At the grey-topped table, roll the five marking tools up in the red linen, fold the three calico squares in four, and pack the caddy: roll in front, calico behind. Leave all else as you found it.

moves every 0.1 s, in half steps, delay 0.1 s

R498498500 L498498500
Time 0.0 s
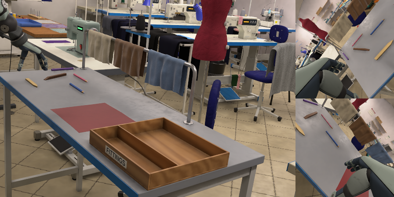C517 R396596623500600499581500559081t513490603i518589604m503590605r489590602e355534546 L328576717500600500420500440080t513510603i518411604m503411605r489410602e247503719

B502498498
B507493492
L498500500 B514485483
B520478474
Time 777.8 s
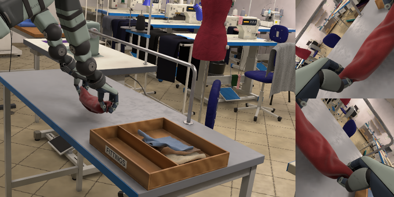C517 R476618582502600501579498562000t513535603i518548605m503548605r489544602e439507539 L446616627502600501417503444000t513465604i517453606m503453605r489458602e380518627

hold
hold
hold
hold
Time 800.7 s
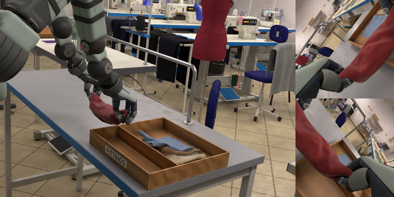C517 R493606527502600501579498562000t513535603i518548605m503548605r489544602e462492488 L465604570502600501417502444000t513465604i517453606m503453605r489458602e407505580

hold
hold
B500499500
hold
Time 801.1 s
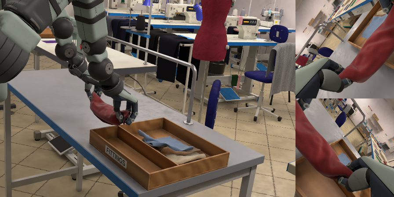C517 R494606526502600501579498562000t513535603i518548605m503548605r489544602e462492488 L465604569502600501417502444000t513465604i517453606m503453605r489458602e407505579

hold
hold
B500499500
hold
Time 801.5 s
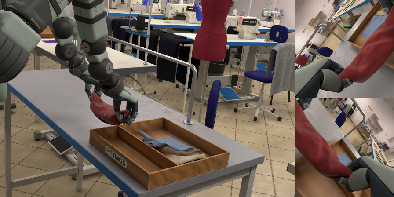C517 R494606526502600501579498562000t513535603i518548605m503548605r489544602e462492487 L466604569502600501417502444000t513465604i517453606m503453605r489458602e407505579

B500498500
B500498500
B500497500
B500497500
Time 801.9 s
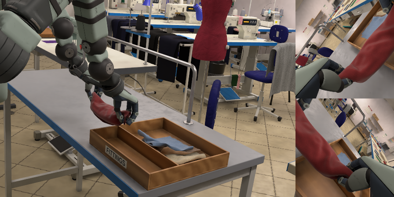C517 R494606526502600501579498562000t513535603i518548605m503548605r489544602e463492487 L466604568502600501417502444000t513465604i517453606m503453605r489458602e408505578

B500497500
B500496500
B500496500
B500496500
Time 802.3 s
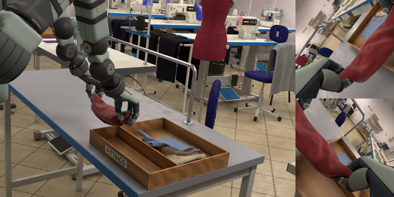C517 R495606525502600501579498562000t513535603i518548605m503548605r489544602e464492485 L467604567502600501417502444000t513465604i517453606m503453605r489458602e409505577

B500495500
B500495500
B500495500
B500495500
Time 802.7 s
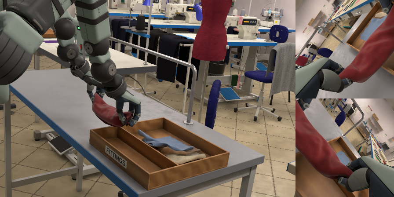C517 R497606523502600501579498562000t513535603i518548605m503548605r489544602e465492484 L468604565502600501417502444000t513465604i517453606m503453605r489458602e410505575

B500495500
B500495500
B500494500
B500494500
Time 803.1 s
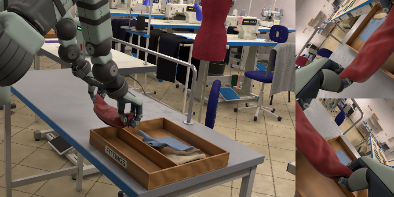C517 R498606521502600501579498562000t513535603i518548605m503548605r489544602e466492482 L469604564502600501417502444000t513465604i517453606m503453605r489458602e411505574

B500495500
B500495500
B500495500
B500495500
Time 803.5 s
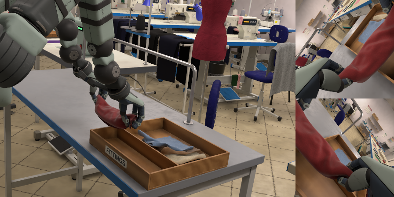C517 R499606519502600501579498562000t513535603i518548605m503548605r489544602e468492480 L471604562502600501417502444000t513465604i517453606m503453605r489458602e413505572

B500495500
B500495500
B500495500
B500496500
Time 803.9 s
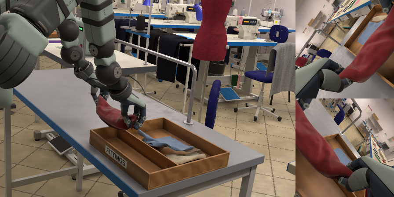C517 R501606517502600501579498562000t513535603i518548605m503548605r489544602e469492478 L472604560502600501417502444000t513465604i517453606m503453605r489458602e414505570

B500496500
B500496500
B500497500
B500497500
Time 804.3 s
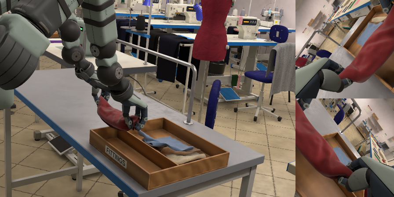C517 R502606516502600501579498562000t513535603i518548605m503548605r489544602e470492477 L473604559502600501417502444000t513465604i517453606m503453605r489458602e415505569

hold
B500498500
hold
B500498500
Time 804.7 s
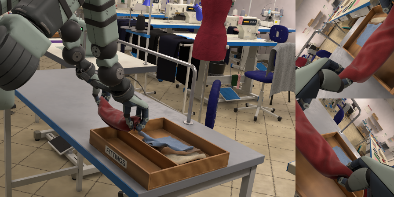C517 R502606515502600501579498562000t513535603i518548605m503548605r489544602e470492476 L474604558502600501417502444000t513465604i517453606m503453605r489458602e415505568

hold
hold
hold
hold
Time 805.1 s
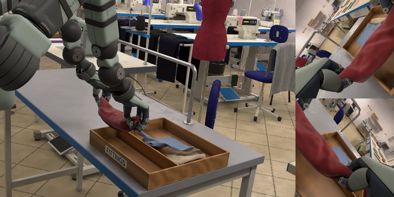C517 R503606515502600501579498562000t513535603i518548605m503548605r489544602e471492476 L474604557502600501417502444000t513465604i517453606m503453605r489458602e416505568

B500499500
hold
B500498500
B500497500
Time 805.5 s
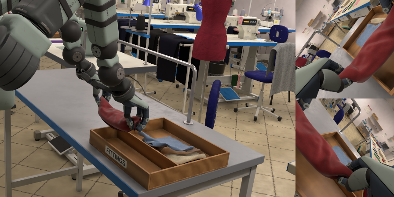C517 R503606515502600501579498562000t513535603i518548605m503548605r489544602e471492476 L474604557502600501417502444000t513465604i517453606m503453605r489458602e416505567

B500497500
B500497500
B500497500
B500496500
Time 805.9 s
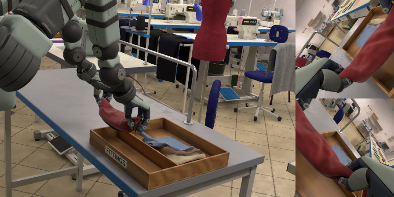C517 R503606514502600501579498562000t513535603i518548605m503548605r489544602e472492475 L475604556502600501417502444000t513465604i517453606m503453605r489458602e417505566

B500496500
B500496500
B500495500
B500495500
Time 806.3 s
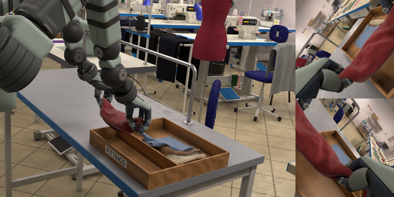C517 R504606512502600501579498562000t513535603i518548605m503548605r489544602e473492473 L476604555502600501417502444000t513465604i517453606m503453605r489458602e418505565

B500495500
B500495500
B500495500
B500494500
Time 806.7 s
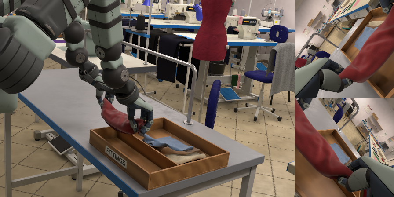C517 R506606510502600501579498562000t513535603i518548605m503548605r489544602e474492471 L477604553502600501417502444000t513465604i517453606m503453605r489458602e419505563

B500494500
B500495500
B500495500
B500495500
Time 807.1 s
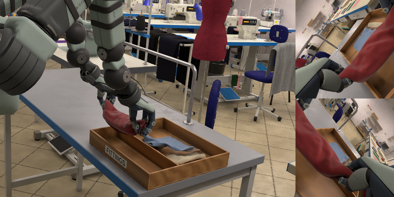C517 R507606508502600501579498562000t513535603i518548605m503548605r489544602e476492469 L479604551502600501417502444000t513465604i517453606m503453605r489458602e420505561

B500494500
B500495500
B500495500
B500495500
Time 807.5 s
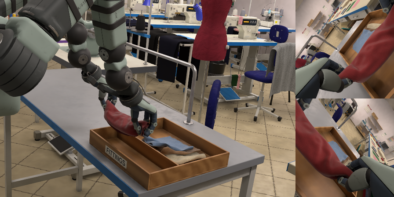C517 R509606507502600501579498562000t513535603i518548605m503548605r489544602e477492468 L480604549502600501417502444000t513465604i517453606m503453605r489458602e422505559

B500495500
B500496500
B500496500
B500497500
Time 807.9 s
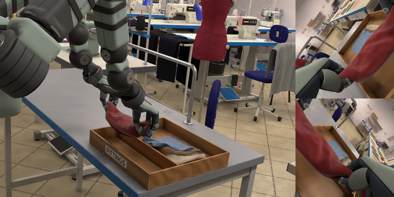C517 R510606505502600501579498562000t513535603i518548605m503548605r489544602e478492466 L481604548502600501417502444000t513465604i517453606m503453605r489458602e423505558

B500497500
B500497500
B500497500
hold
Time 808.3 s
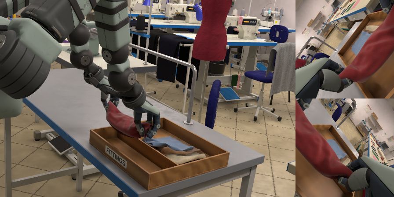C517 R510606504502600501579498562000t513535603i518548605m503548605r489544602e479492465 L482604547502600501417502444000t513465604i517453606m503453605r489458602e424505557

B500498500
hold
hold
hold
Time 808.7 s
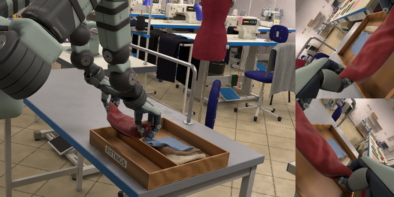C517 R511606503502600501579498562000t513535603i518548605m503548605r489544602e479492464 L482604546502600501417502444000t513465604i517453606m503453605r489458602e424505556

hold
B500499500
hold
B500498500
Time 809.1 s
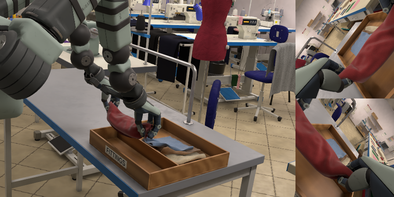C517 R511606503502600501579498562000t513535603i518548605m503548605r489544602e479492464 L482604546502600501417502444000t513465604i517453606m503453605r489458602e424505556

B500497500
B500496500
B500496500
B500496500
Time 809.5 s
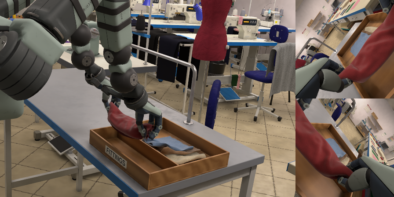C517 R512606502502600501579498562000t513535603i518548605m503548605r489544602e480492463 L483604545502600501417502444000t513465604i517453606m503453605r489458602e425505555

B500496500
B500496500
B500495500
B500495500
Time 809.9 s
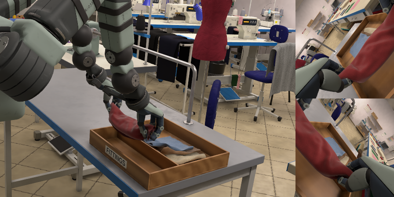C517 R513606501502600501579498562000t513535603i518548605m503548605r489544602e481492462 L484604543502600501417502444000t513465604i517453606m503453605r489458602e426505553

B500495500
B500495500
B500494500
B500494500
